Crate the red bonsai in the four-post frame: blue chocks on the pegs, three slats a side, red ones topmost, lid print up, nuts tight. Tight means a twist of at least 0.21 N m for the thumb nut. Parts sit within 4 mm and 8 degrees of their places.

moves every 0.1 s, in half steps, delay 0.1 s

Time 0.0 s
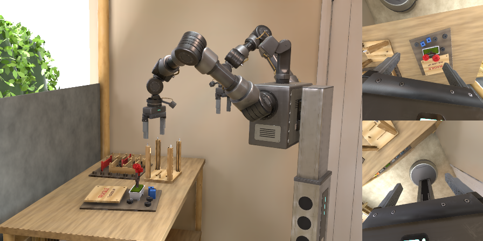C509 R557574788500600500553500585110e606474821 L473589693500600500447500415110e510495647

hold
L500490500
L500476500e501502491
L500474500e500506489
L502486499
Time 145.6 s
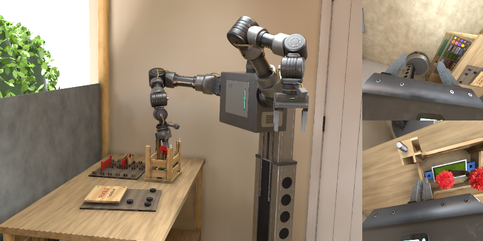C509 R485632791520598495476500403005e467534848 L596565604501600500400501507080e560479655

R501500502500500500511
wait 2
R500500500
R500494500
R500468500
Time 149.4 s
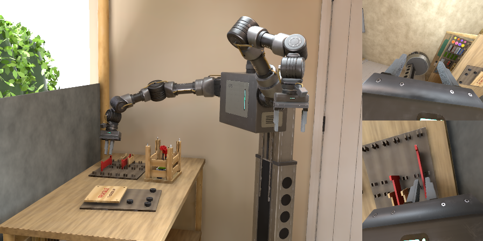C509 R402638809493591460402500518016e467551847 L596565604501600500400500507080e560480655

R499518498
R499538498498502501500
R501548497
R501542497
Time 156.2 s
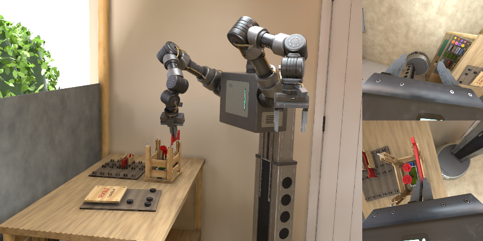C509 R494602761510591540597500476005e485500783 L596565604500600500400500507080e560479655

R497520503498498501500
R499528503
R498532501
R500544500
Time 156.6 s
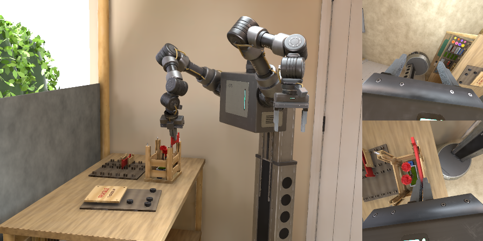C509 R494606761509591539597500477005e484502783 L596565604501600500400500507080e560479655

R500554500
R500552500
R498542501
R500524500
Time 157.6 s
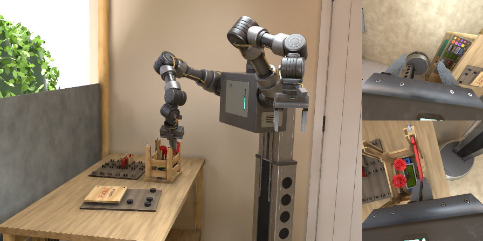C509 R494618761509591539597500477005e481512780 L596565604501600500400501507080e560479655

hold
hold
R495484504
R488456507498500501500
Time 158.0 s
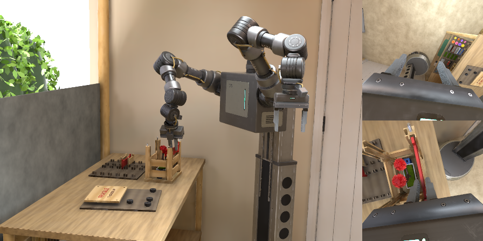C509 R494618761509591539597500477016e481511780 L596565604501600500400501507080e560479655

R469442520494500502500
R442450539490500502500
R420464554486498503500e468478597
R409474558484498504500
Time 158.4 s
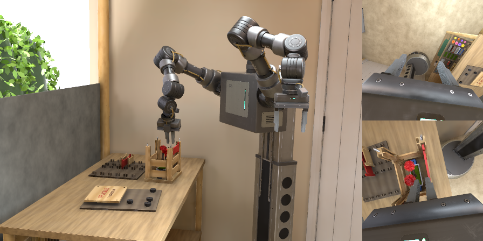C509 R485608766508593535597500477016e478503794 L596565604500600501400500507080e560480655

R407482561484498504500
R407488561486498503500e474506600
R409498558486498503500e474518595
R411512557484498504500e478526588
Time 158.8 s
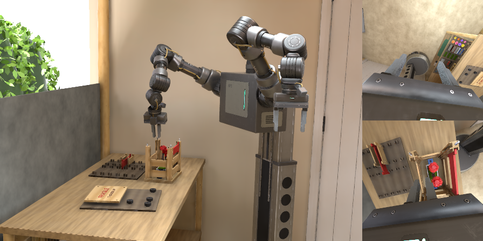C509 R467605778506597524598500479016e473504814 L596565604501600500400500507080e560479655

R411526557484498504500e478540583
R414540554486498503500e478554577
R417550553487498505500e479566568
R420558549487498505500e483564558
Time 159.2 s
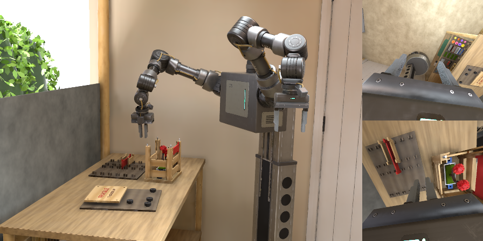C509 R449611789504599514598499480016e468514830 L596565604501600500400500507080e560479655

R424564548487498505500e486570554
R426566547486498503500e488572543
R431568543488498502500e491576540
R433572543489498504500
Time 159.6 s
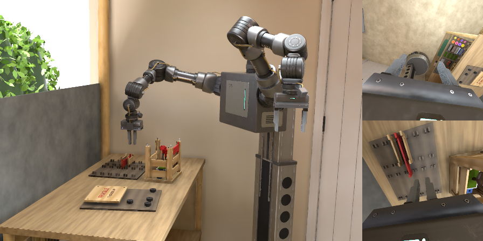C509 R434624799502600505598499481016e466528839 L596565604500600500400500507080e560479655

R448568532491500504500
R470560516494500502500
R488540502
R497520499
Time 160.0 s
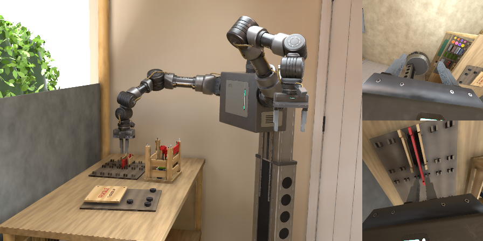C509 R425636805501600500598499482016e465536841 L596565605501600500400501507080e560479655

hold
R502500499
hold
R502502499
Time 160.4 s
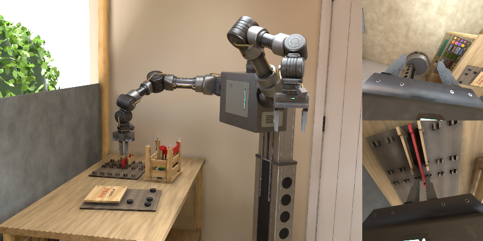C509 R424638805500600500598500482016e465538840 L596565604501600500400500507080e560479655

R502520499
R504538499
R502548499
R499542498
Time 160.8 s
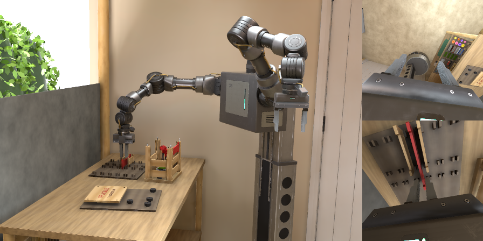C509 R425642805500600500598500482016e465541839 L596565604501600500400500507080e560479655

R500526500
R500510500
hold
R500498500498500501484
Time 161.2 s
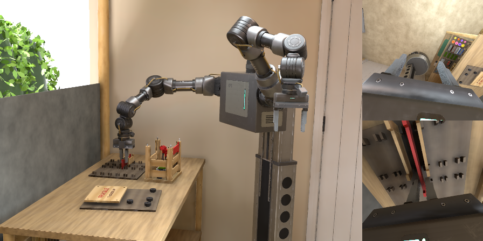C509 R425648805500600500598500482016e465545838 L596565604501600500400501507080e560479655

R500498500
hold
hold
hold
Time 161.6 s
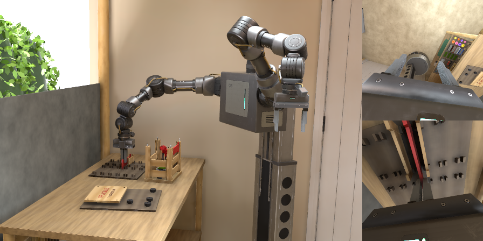C509 R425648805500600499598500482005e465545839 L596565604501600500400501507080e560479655

hold
R500474500
R500448500
R502426499
R507424495
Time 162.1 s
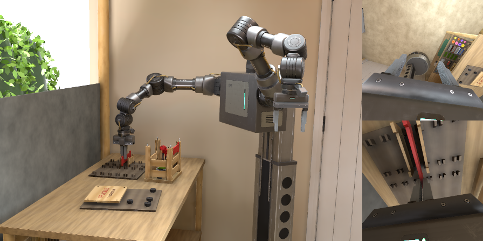C509 R425639805500600499598500482005e465539841 L596565604501600500400501507080e560479655

R523426476502502499500
R541434457
R555440441500502500500
R561442434
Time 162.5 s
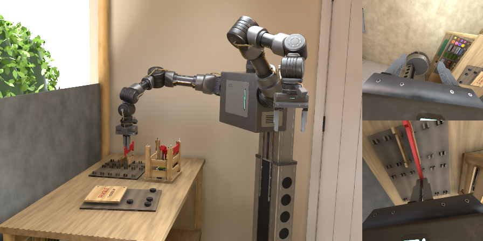C509 R432626797499600500598501481005e466530842 L596565604501600500400501507080e560479655

R564444433499502498500
R564444433
R563446434501504497500
R563446434e504460460
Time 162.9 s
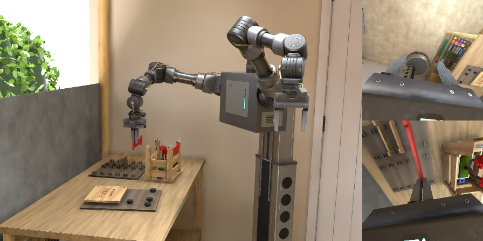C509 R444614784500600500598500479005e466524837 L596565604501600500400501507080e560479655

R564444431500502500500e508448454
R563446434500502500500e512442448
R561448436e512450448
R558456439499502498500e511464451
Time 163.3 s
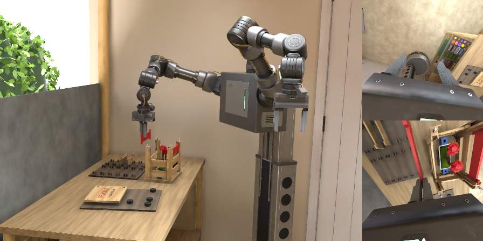C509 R457603770500600500597500477005e469513827 L596565604501600500400501507080e560479655

R542482454
R526510473500502500500
R511516489
hold
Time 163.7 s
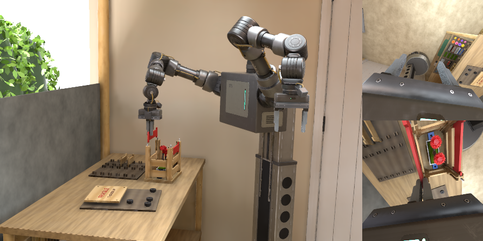C509 R464602763500600500597500476005e469512821 L596565604501600500400501507080e560479655

hold
hold
hold
R499512498499500498500
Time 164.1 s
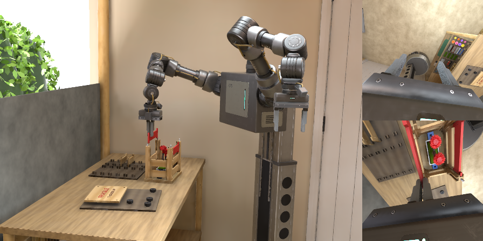C509 R464602763500600500597500476005e469512821 L596565604501600500400500507080e560479655

R497524499
R498530501
R500530500
R502542499
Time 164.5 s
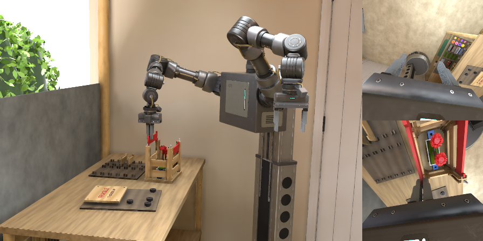C509 R463608763501600499597499476005e468516820 L596565604501600500400501507080e560479655

R500554500
R500554500
R500544500
R500526500
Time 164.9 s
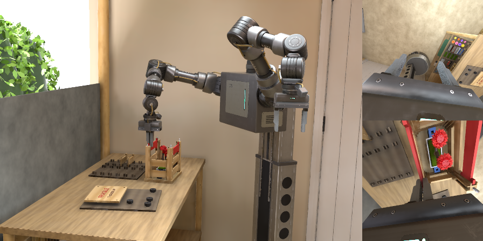C509 R463618763501600500597499476005e466523819 L596565604501600500400501507080e560479655

hold
hold
hold
hold
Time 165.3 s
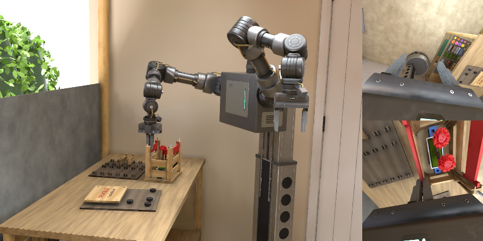C509 R463619763500600500597500476005e466524819 L596565604500600500400500507080e560479655

R500500500500500500511
hold
R501500502
hold
R498484505
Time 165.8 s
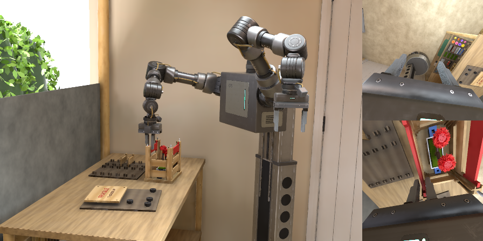C509 R464619763500600500597500476016e466524819 L596565604501600500400501507080e560479655

R492458514
R480448538500498500500
R464464569
R452488593500498500500e506486583
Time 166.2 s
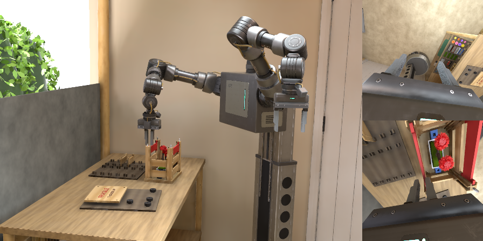C509 R461612768500600500597500477016e467519827 L596565604501600500400500507080e560479655

R445502602500498500500
R446512600500496500500
R447520597
R450530594
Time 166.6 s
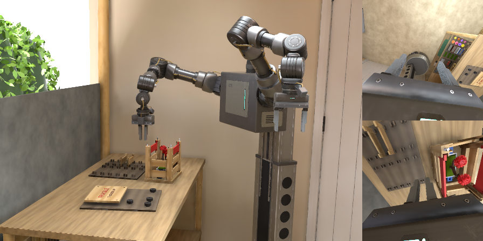C509 R451612786500600499598499479016e468519840 L596565605501600500400501507080e560479655

R451540591502498499500
R452550589
R453558586501496502500
R456564581
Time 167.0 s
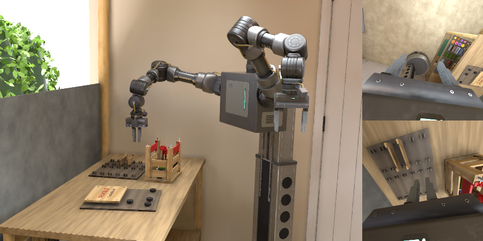C509 R440621807501600500598499480016e470526854 L596565604500600500400500507080e560479655

R460566575e504552533
R468564557e501548519
R483560534
R494542513500498500500
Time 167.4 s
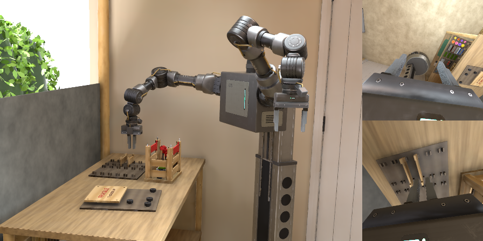C509 R433634820500600500598500481016e470536858 L596565604501600500400500507080e560479654

R499520503
hold
hold
hold
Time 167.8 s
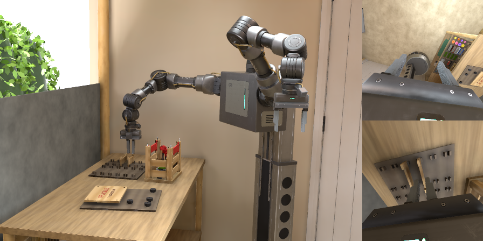C509 R432639821500600500598499482016e470537858 L596565604501600500400501507080e560479654

R500518500
R500538500501502502500
R500548500
R499540498
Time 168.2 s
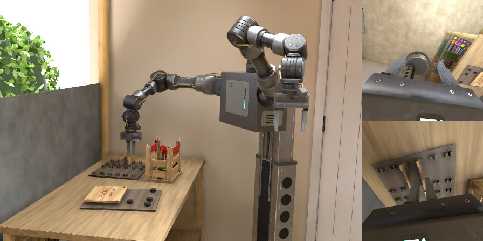C509 R432643821500600500598500482016e469541857 L596565604501600500400500507080e560479654

R500526500
R502510499500500500500
hold
R500498500500500500484
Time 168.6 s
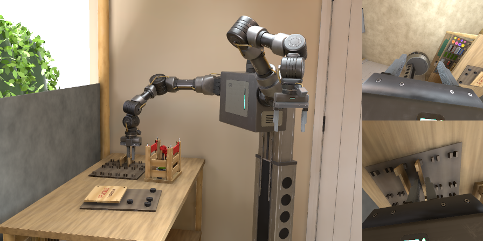C509 R432648821500600500598500481016e469543856 L596565604501600500400501507080e560479654

hold
hold
hold
hold
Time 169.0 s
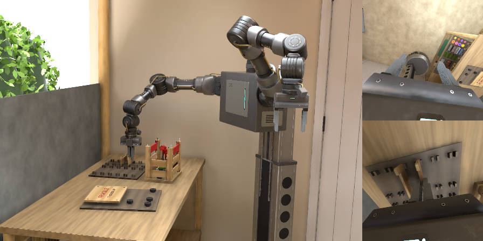C509 R432648821500600500598500481005e469543856 L596565604501600500400501507080e560479654

hold
R500472500
R500444500
R502424499
R507420497500496500500
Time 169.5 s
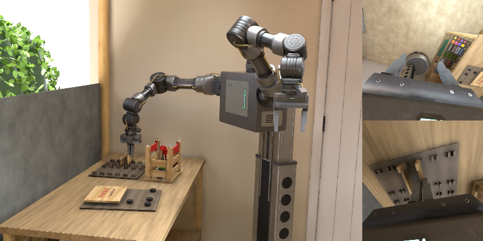C509 R432643821500600500598500481005e470540857 L596565604501600500400501507080e560479654

R520418490502486499500
R532418482502474499500
R542420476502466499500e512446510
R548420473499462498500e514446510
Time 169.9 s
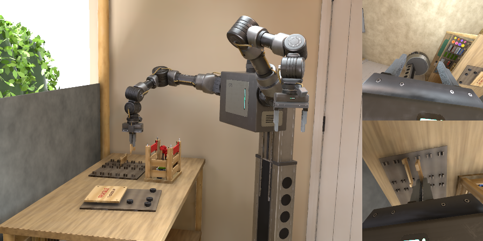C509 R437624819499600500600501494005e472527862 L596565604501600500400501507080e560479654

R550422475499460498500e515446507
R548422473499460498500
R548422473502462499500
R548424473501462497500
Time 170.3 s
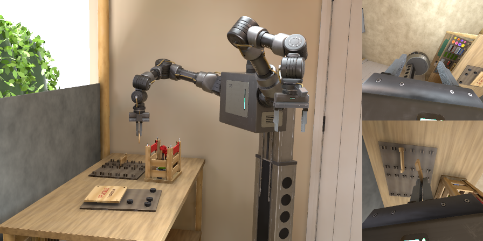C509 R445610814499600500598501518005e475519863 L596565604501600500400501507080e560479655

R548430473499460498500
R548440473499460498500e516448492
R548454473500462500500e516446485
R548464473500462500500e513454484
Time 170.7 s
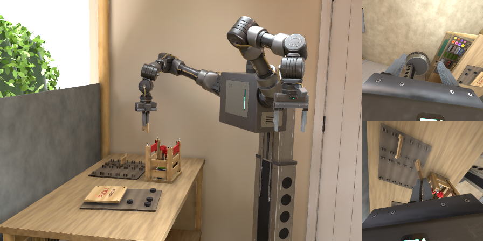C509 R456595808499600500588500547005e479507862 L596565604501600500400501507080e560479655

R548476473500462500500e506476487
R548488473501462497500e501484485
R548500473499462498500
R548508473499462498500
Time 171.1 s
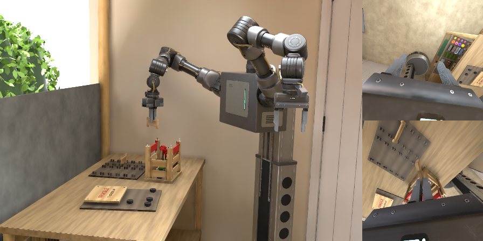C509 R466591803500600501573500569005e479503859 L596565604501600500400501507080e560480655

R548514473500462500500
R548518473500462500500
R547518472500460500500
R547518472499462498500
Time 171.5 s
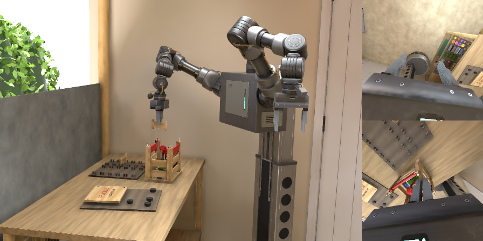C509 R475594797499600500551500586005e477503853 L596565604501600500400501507080e560479655

R546520474499462498500
R545524477500464500500
R532532484500474500500
R517536489500486500500
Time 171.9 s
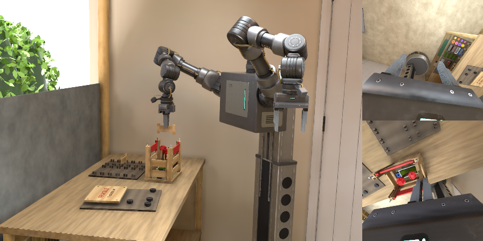C509 R484598792499600500528500596005e474504846 L596565604501600500400501507080e560479655

R507526495
hold
R501502502
hold
